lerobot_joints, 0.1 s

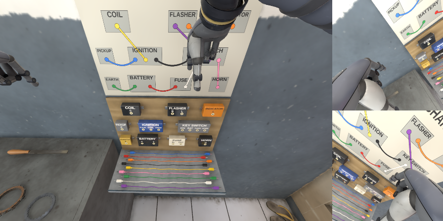R joints 123 30 -78 105 -90 101 -106, 465 -71 596, 0 0 -100, 100 0 0, 72, tips 15 -12 123, 16 105 124, 6 44 74, -10 40 66, -21 39 60. L joints 7 111 26 114 105 -78 32, 427 369 563, 0 0 -100, -100 0 0, 72, tips 15 12 123, 15 -105 124, 6 -44 74, -10 -40 66, -21 -39 60. Torso joints 818. Base. Head 0 39. Camera 136 0 742, 78 -1 -62, -1 -100 0
{"right_j1.pos": 123.3, "right_j2.pos": 30.2, "right_j3.pos": -77.9, "right_j4.pos": 105.1, "right_j5.pos": -90.4, "right_j6.pos": 100.6, "right_j7.pos": -105.5, "right_grip.pos": 75, "right_thumb_x.pos": 15.1, "right_thumb_y.pos": -12.3, "right_thumb_z.pos": 123.0, "right_index_x.pos": 15.5, "right_index_y.pos": 105.5, "right_index_z.pos": 123.8, "right_middle_x.pos": 5.9, "right_middle_y.pos": 43.7, "right_middle_z.pos": 74.2, "right_ring_x.pos": -10.1, "right_ring_y.pos": 39.8, "right_ring_z.pos": 66.2, "right_little_x.pos": -21.1, "right_little_y.pos": 38.9, "right_little_z.pos": 60.0, "left_j1.pos": 7.4, "left_j2.pos": 111.1, "left_j3.pos": 25.5, "left_j4.pos": 114.0, "left_j5.pos": 104.6, "left_j6.pos": -77.6, "left_j7.pos": 32.3, "left_grip.pos": 75, "left_thumb_x.pos": 15.1, "left_thumb_y.pos": 12.3, "left_thumb_z.pos": 123.0, "left_index_x.pos": 15.5, "left_index_y.pos": -105.5, "left_index_z.pos": 123.8, "left_middle_x.pos": 6.1, "left_middle_y.pos": -43.8, "left_middle_z.pos": 74.1, "left_ring_x.pos": -9.7, "left_ring_y.pos": -39.7, "left_ring_z.pos": 66.5, "left_little_x.pos": -21.0, "left_little_y.pos": -38.9, "left_little_z.pos": 60.1, "t1.pos": 818.3, "forward.pos": 0.0, "left.pos": 0.0, "turn_left.pos": 0.0, "pan.pos": -0.4, "tilt.pos": 38.5}

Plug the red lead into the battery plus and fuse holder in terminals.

{"right_j1.pos": 123.3, "right_j2.pos": 30.2, "right_j3.pos": -78.0, "right_j4.pos": 105.0, "right_j5.pos": -90.4, "right_j6.pos": 100.6, "right_j7.pos": -105.5, "right_grip.pos": 73, "right_thumb_x.pos": 15.1, "right_thumb_y.pos": -10.3, "right_thumb_z.pos": 123.0, "right_index_x.pos": 15.5, "right_index_y.pos": 104.5, "right_index_z.pos": 123.8, "right_middle_x.pos": 5.9, "right_middle_y.pos": 43.7, "right_middle_z.pos": 74.1, "right_ring_x.pos": -10.3, "right_ring_y.pos": 40.1, "right_ring_z.pos": 66.1, "right_little_x.pos": -20.8, "right_little_y.pos": 38.8, "right_little_z.pos": 60.1, "left_j1.pos": 7.9, "left_j2.pos": 109.8, "left_j3.pos": 25.0, "left_j4.pos": 115.6, "left_j5.pos": 103.1, "left_j6.pos": -76.9, "left_j7.pos": 32.4, "left_grip.pos": 73, "left_thumb_x.pos": 15.1, "left_thumb_y.pos": 10.3, "left_thumb_z.pos": 123.0, "left_index_x.pos": 15.5, "left_index_y.pos": -104.5, "left_index_z.pos": 123.8, "left_middle_x.pos": 6.1, "left_middle_y.pos": -43.8, "left_middle_z.pos": 74.0, "left_ring_x.pos": -9.8, "left_ring_y.pos": -39.7, "left_ring_z.pos": 66.2, "left_little_x.pos": -20.7, "left_little_y.pos": -38.8, "left_little_z.pos": 60.1, "t1.pos": 818.2, "forward.pos": -0.1, "left.pos": 0.0, "turn_left.pos": 0.0, "pan.pos": -0.4, "tilt.pos": 38.5}
